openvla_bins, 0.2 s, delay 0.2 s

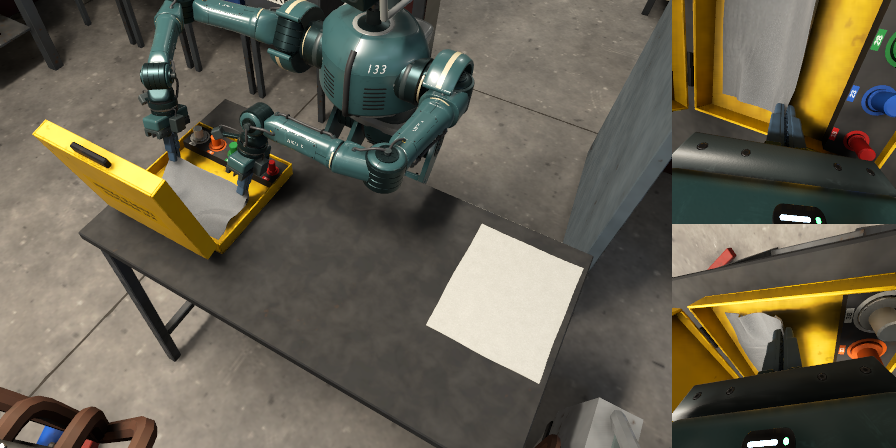R -416 -176 1363, 2 82 57, 46 -52 72, 2. L -229 -87 1302, -28 68 68, 47 -52 71, 2. Base. Camera 1046, 0 -60 -80

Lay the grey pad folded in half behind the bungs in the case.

133 127 140 129 129 127 57 133 126 140 130 129 127 56 128 128 128
